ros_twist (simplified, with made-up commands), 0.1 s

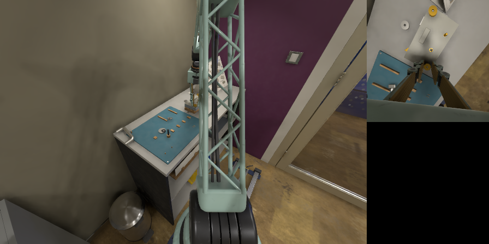R 492 -628 76, 0 1 -100, -93 -37 0, 28. Head -53 39. Camera 31 141 618, 46 -62 -63, -80 -60 0

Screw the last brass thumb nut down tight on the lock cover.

twist: {linear: {x: 0.028, y: -0.010, z: 0.007}, angular: {x: 0.00, y: 0.00, z: 0.00}}
gripper: {position: 0.027}
head: {pan: 0.00, tilt: 0.00}
